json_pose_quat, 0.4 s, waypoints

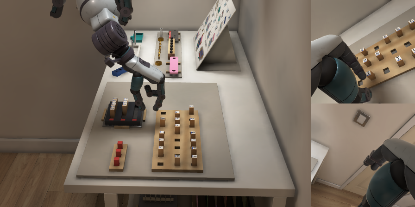R 670 -183 519, 0 0 -100, 100 0 0, 119, tips 21 -14 152, 30 130 154, 6 130 155. L 687 250 95, 0 2 -100, -97 -25 0, 10, tips 21 -37 153, 24 -79 155, 8 -55 89. Camera 984 -1036 768, -19 87 -45, 98 21 -1
{"right": {"position": [0.670, -0.183, 0.519], "rotation": [0.001, -0.707, -0.707, 0.002], "gripper": 0.119, "thumb": [0.021, -0.014, 0.152], "index": [0.030, 0.130, 0.154], "middle": [0.006, 0.130, 0.155]}, "left": {"position": [0.687, 0.250, 0.095], "rotation": [0.005, -0.791, 0.612, 0.006], "gripper": 0.010, "thumb": [0.021, -0.037, 0.153], "index": [0.024, -0.079, 0.155], "middle": [0.008, -0.055, 0.089]}}

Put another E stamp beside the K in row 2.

{"right": {"position": [0.669, -0.182, 0.522], "rotation": [0.000, -0.707, -0.707, 0.000]}, "left": {"position": [0.829, 0.153, 0.092], "rotation": [0.007, -0.775, 0.632, 0.003], "middle": [0.008, -0.055, 0.093]}}
